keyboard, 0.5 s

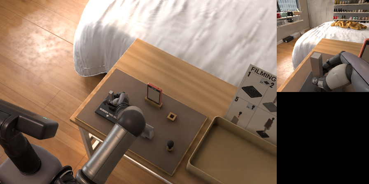R -119 1398 829, -63 67 40, 57 5 82, 11, tips 12 25 105, 16 48 106, 4 49 106, -10 42 103. Base. Camera 1513, 0 85 53, 100 0 0

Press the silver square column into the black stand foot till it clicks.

> f12 x11
